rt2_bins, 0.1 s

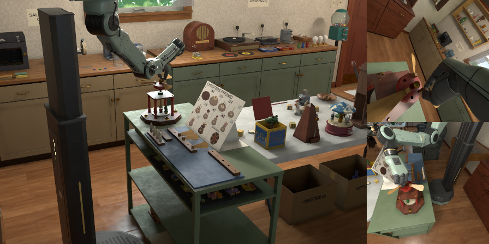R 613 461 1067, 22 18 -96, -46 89 6, 0, tips 19 42 148, 22 67 150, 8 54 76, -13 51 68. Base. Camera -529 -1707 1772, 47 79 -38, 86 -51 1

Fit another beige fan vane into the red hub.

0 128 128 126 128 128 128 254 128 128 128 128 128 128 128 128 128 128 128 128 128 128 128
